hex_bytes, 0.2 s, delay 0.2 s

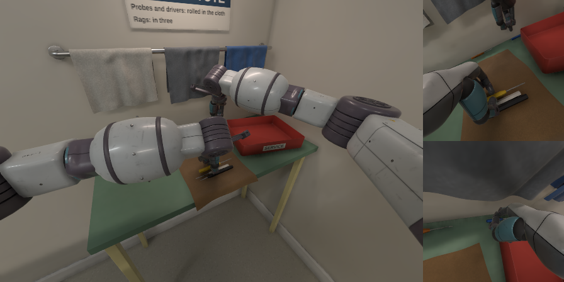R 27 362 730, -3 100 -9, 28 9 95, 0, tips 44 95 117, 40 136 150, 7 50 80. L -5 418 458, 13 99 9, 50 1 -86, 0, tips 24 -42 133, 27 -69 136, 9 -54 81. Base. Head -17 33. Camera 437, 0 54 84, 100 0 0

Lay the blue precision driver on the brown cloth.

800800800800800800FFF800800800800800800800800800800800800800800800E667FF8307FF7F37A47F38007F985A800800800800800
